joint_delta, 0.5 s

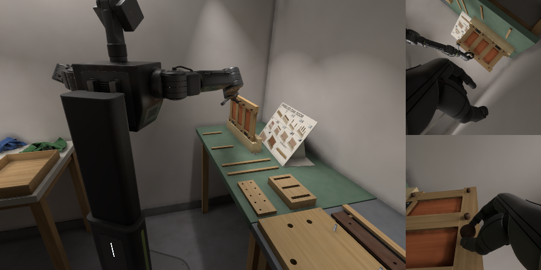R joints 90 37 -119 58 7 -21 64, 777 -347 285, 57 -47 -67, 80 49 34, 12, tips 13 22 104, 13 55 105, 6 38 53, -8 36 47, -18 35 43. L joints 93 63 -123 71 25 54 -38, 631 338 336, 94 -33 -1, 33 93 18, 22, tips 12 -16 104, 13 -63 105, 6 -36 62, -8 -34 55, -17 -32 50. Torso joints 925. Base. Camera -648 -526 640, 88 26 -39, 28 -96 0

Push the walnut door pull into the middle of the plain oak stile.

R493495503472500521499488t500512497i502489496m500500500r500500500l500500500 L500500500500500500500499t501500500i500500500m500500500r500500500l500500500 B500500500
